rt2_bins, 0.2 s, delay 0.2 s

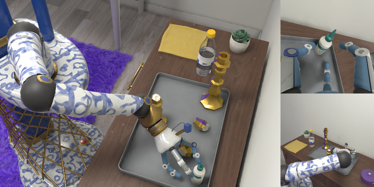R 728 91 865, 86 -5 -50, -7 -100 -1, 72, tips 0 -44 147, 38 22 146, -38 22 146. Base. Camera 939 -371 1835, -42 47 -77, 74 67 0

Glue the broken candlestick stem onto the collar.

0 110 113 141 104 158 150 125 128 128 128 128 128 128 128 128 128 128 128 128
